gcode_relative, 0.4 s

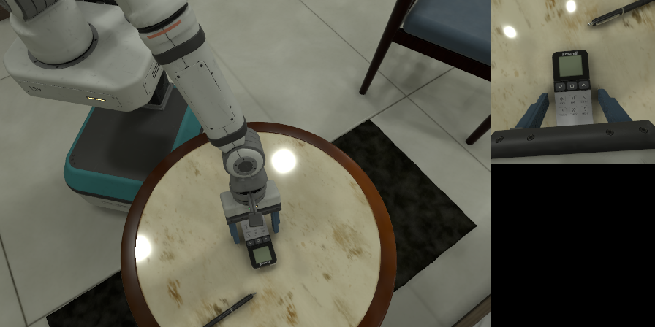R 376 532 569, 33 17 -93, 46 -89 0, 77. Camera 578 574 1284, -45 -12 -89, -21 98 -3

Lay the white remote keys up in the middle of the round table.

G91 G1 X-13.4 Y-6.0 Z51.5 A1.8 B-1.0 C1.0 S107.7
